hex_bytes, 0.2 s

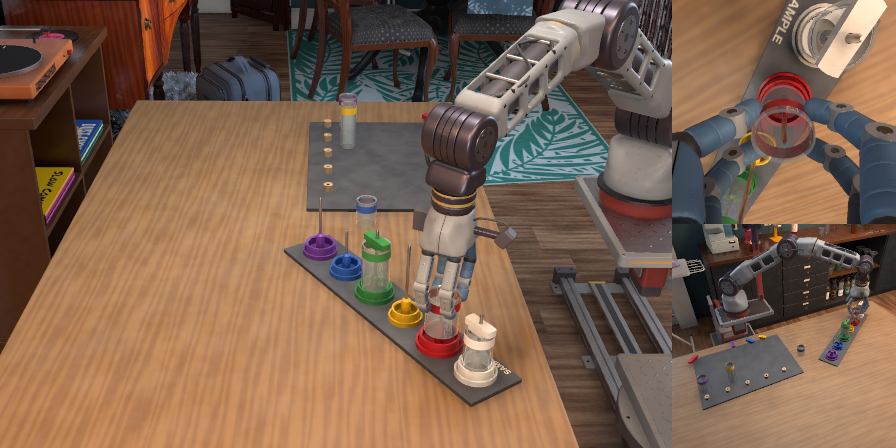R 162 683 1023, -1 100 0, -44 -1 -90, 31, tips 19 -24 146, 18 23 146, -18 23 146, -18 -24 146. Base. Camera 772, 1 48 88, 100 -1 0

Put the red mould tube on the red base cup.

8038018357F97ED800DE7800800800800800800800800800800800800800800800
